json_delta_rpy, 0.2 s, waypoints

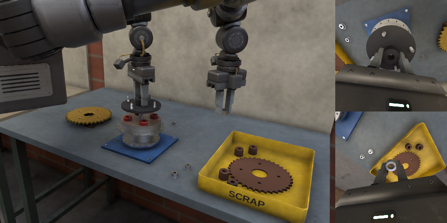R 568 -237 183, 0 0 -100, 100 -4 0, 26. L 407 -8 169, 0 0 -100, 3 100 0, 42. Base. Camera 0 -787 471, 52 78 -36, 84 -54 3

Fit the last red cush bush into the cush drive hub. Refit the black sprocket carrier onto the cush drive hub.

{"right": {"position": {"x": -0.3, "y": 0.1, "z": 0.3}, "grip": 0.00}, "left": {"position": {"x": -0.8, "y": 0.0, "z": -4.2}, "grip": 0.29}, "base": {"forward": -0.1, "left": 0.0, "turn_left": 0.0}}
